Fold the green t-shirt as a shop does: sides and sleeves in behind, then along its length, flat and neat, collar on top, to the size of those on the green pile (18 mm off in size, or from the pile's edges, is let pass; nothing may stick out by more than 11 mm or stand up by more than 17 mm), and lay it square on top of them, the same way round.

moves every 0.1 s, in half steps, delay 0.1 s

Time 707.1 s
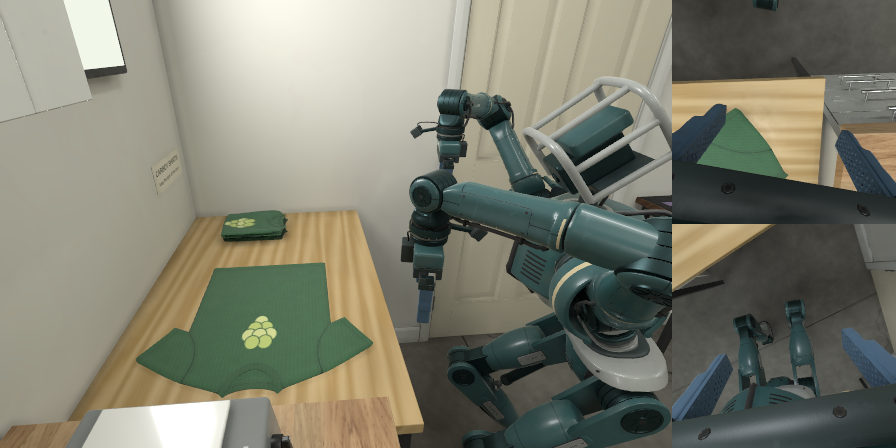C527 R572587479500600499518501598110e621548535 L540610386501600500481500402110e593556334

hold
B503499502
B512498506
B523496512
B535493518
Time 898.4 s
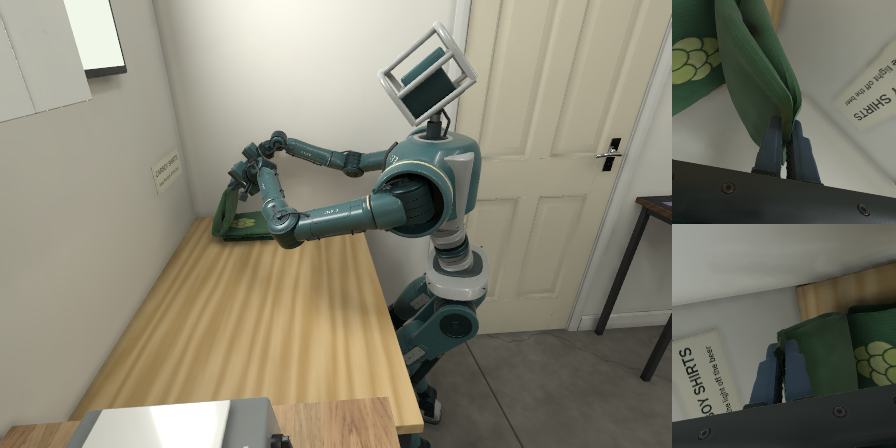C527 R403613592421560510561579507005e518604590 L409612555432546557439421492007e469603453

R520514503 L520512501
R520514503 L520514503
R516512501 L518514503
R512510502 L514512502
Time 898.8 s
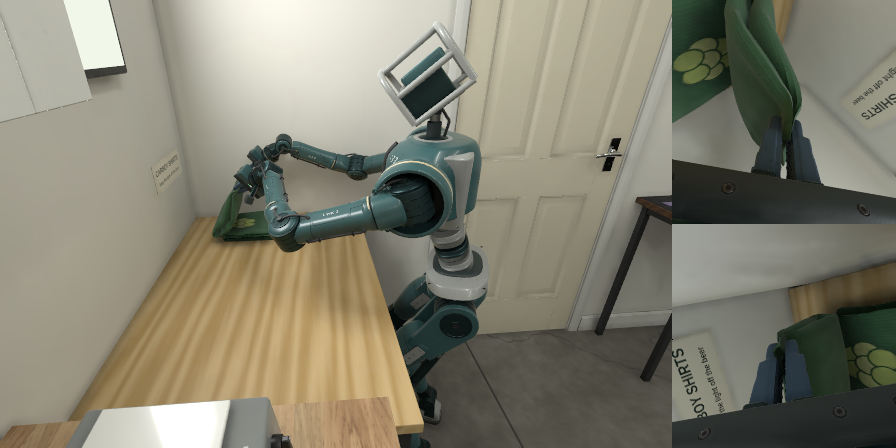C527 R408616593421560510561579507005e522609593 L413616555433546558439421492007e470606452

R510508502 L510506500
R508506502 L508504500
L504504500
L500502500
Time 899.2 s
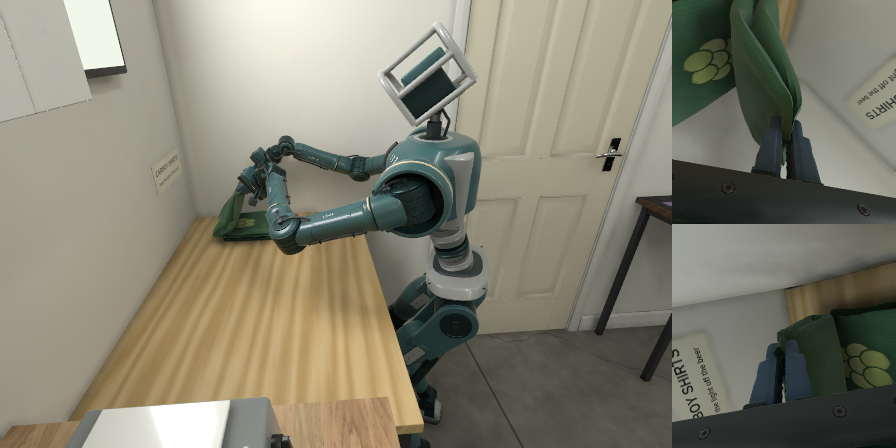C527 R410617593421560510561579507005e524610594 L415617555432546558439421492007e470607452

hold
hold
hold
hold
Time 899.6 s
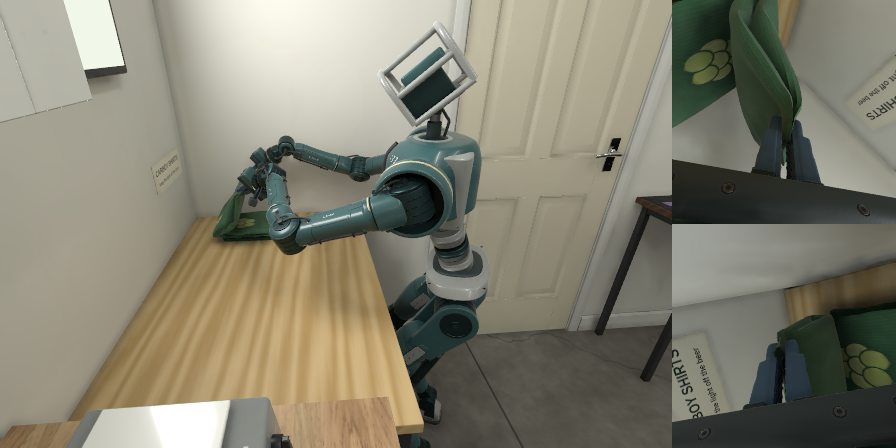C527 R410617593421560510561579507005e524610594 L415617555433546557439421492007e470607452

hold
Re498506494
Re493518480
R500500500e491526470
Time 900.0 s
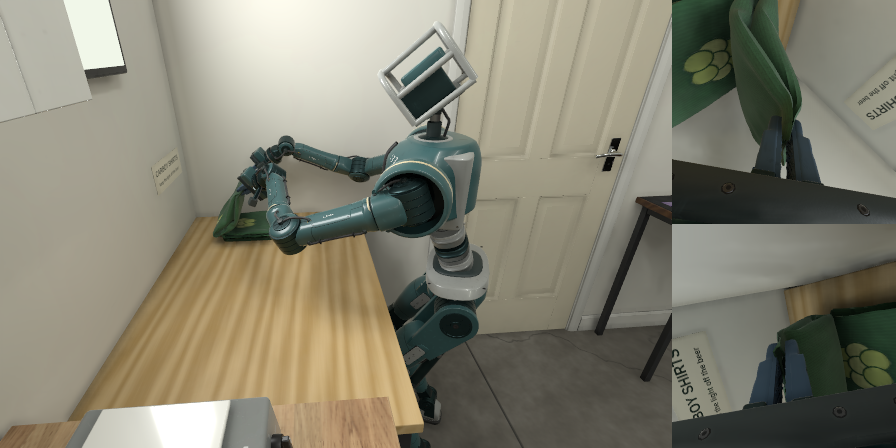C527 R410617593421560510561579507005e524610594 L415617555432546557439421492007e470607452

Re489528464
Re489526464
R500498500e489524460
R500498500502500502500e487522460
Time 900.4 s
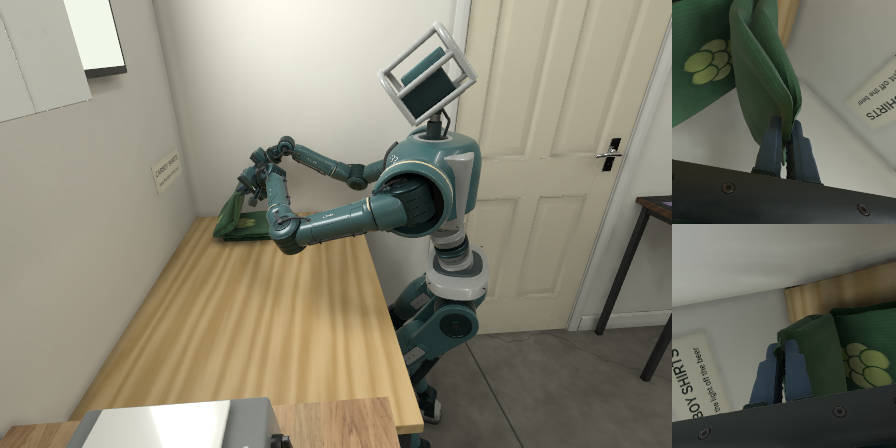C527 R410617593421560510561579507005e521616587 L415617555433546557439421492007e470607452

Re493514476
hold
R500498502500500500500
hold
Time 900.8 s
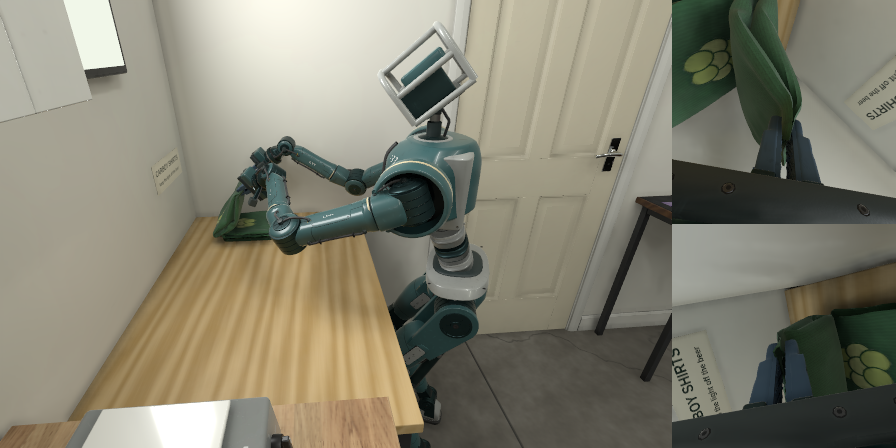C527 R410617593421560510561579507005e520619582 L415617555433546557439421492007e470607452

hold
hold
R500500500
hold
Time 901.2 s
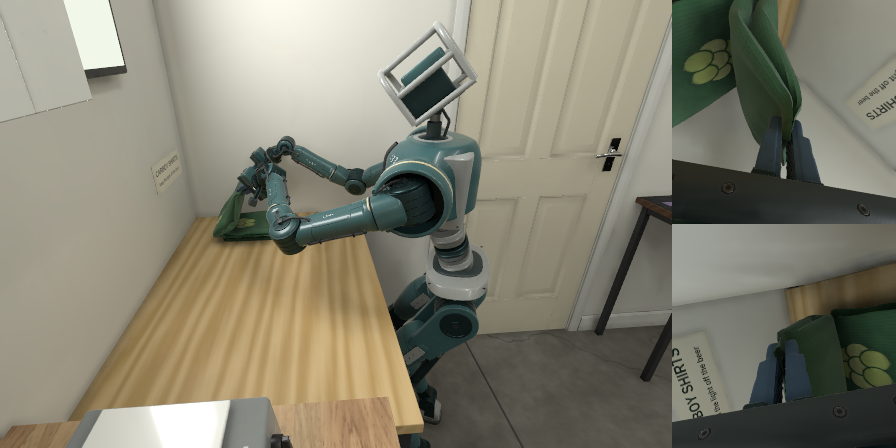C527 R410617593421560510561579507005e520619582 L415617555433546558439421492007e470607452

hold
hold
R502504502 L504502500
R506506502e506500512 L506506500
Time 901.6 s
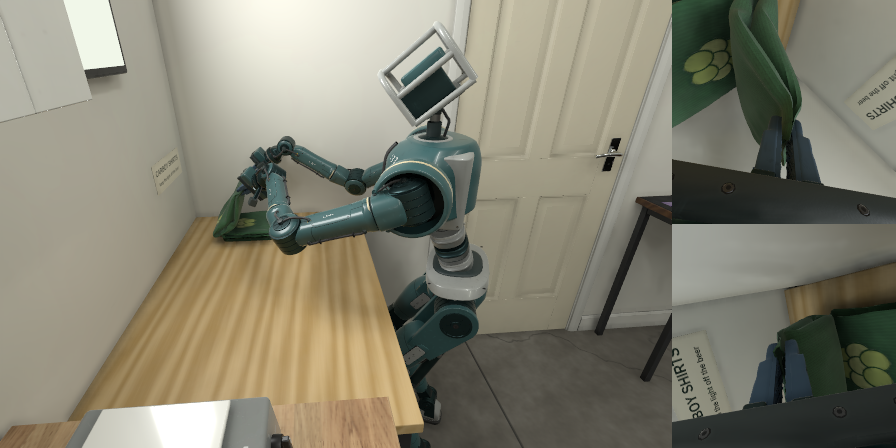C527 R410617593421560510561579507005e520619582 L415617555432546558439421492007e470607452

R510510502500498498500e513502518 L510510500
R514512502e515506518 L512512502500502500500
R516516501e519512517 L516516501
R520520501e521512519 L520518501
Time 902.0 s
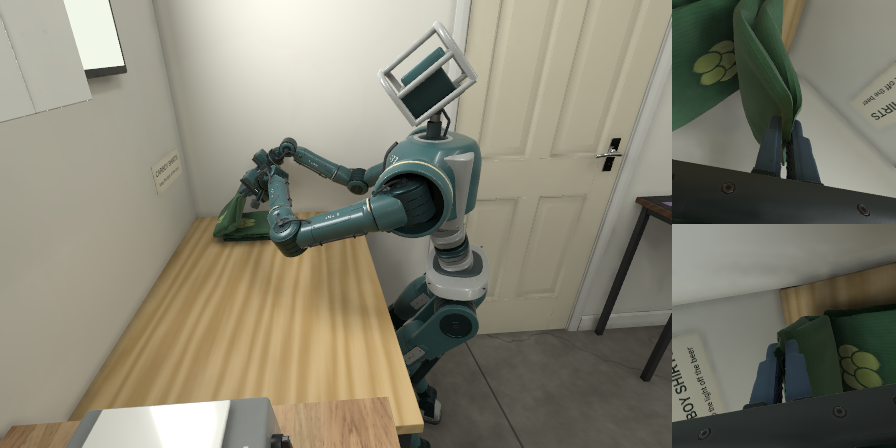C527 R412620593421561509562578508005e522620585 L417619556433546558439421493007e471608451

R522522501e527512523 L522524501
R524526501e529510527 L522526503
R522528503e529506529 L522528503498498498500
R522528503498500498500 L524528503
